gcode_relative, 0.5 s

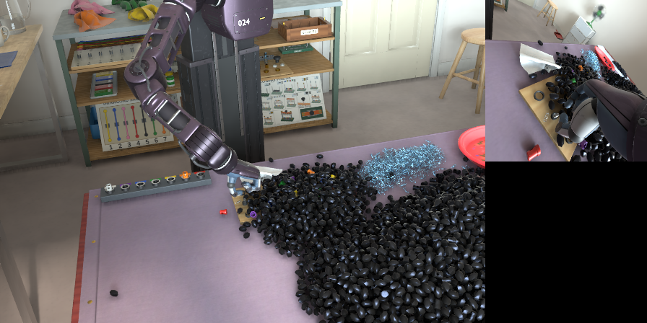R 469 -261 37, 0 0 -100, 6 100 0, 5, tips 15 27 90, 15 53 92, 5 36 62, -8 34 56, -18 33 50. Base. Camera 1402 -781 733, -76 42 -49, 52 85 -7

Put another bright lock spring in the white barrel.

G91 G1 X-1.5 Y0.4 Z-19.1 A0.0 B0.0 C0.0 S5.3
